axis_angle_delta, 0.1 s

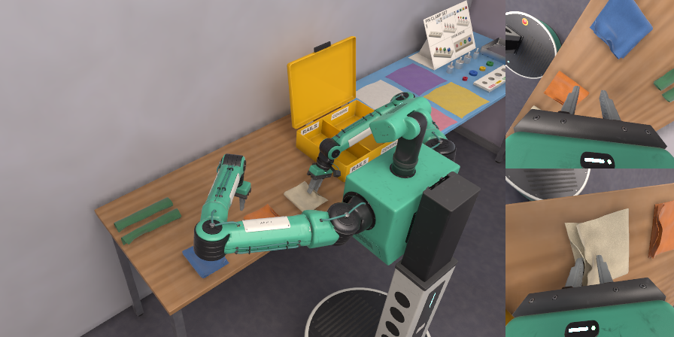R 478 -51 28, 0 38 -92, 1 92 38, 26. L 492 347 184, 1 -1 -100, 87 49 0, 40. Base. Camera -554 1061 1519, 59 -45 -67, -62 -79 -1

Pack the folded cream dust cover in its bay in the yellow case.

right position: 0.0 -0.5 0.0; rotation: -1.00 -0.03 0.00 5.1; gripper: 3.5
left position: 0.0 0.0 0.0
